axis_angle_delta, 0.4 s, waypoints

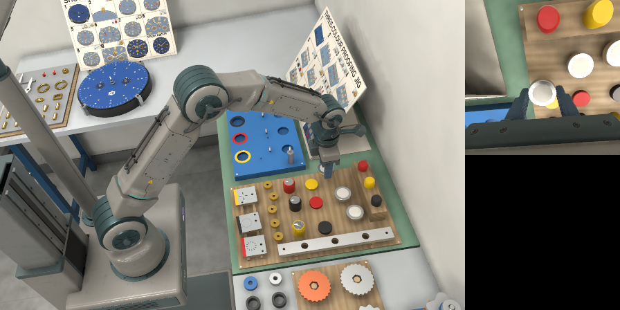R 605 172 57, 0 0 -100, -1 -100 0, 45. Base. Camera 400 -576 1037, -4 66 -75, 99 -10 -14

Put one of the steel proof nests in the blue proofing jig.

position: -4.2 7.8 1.6; rotation: 0.00 0.03 -1.00 8.3; gripper: 3.5
base: 0.0 0.0 0.0
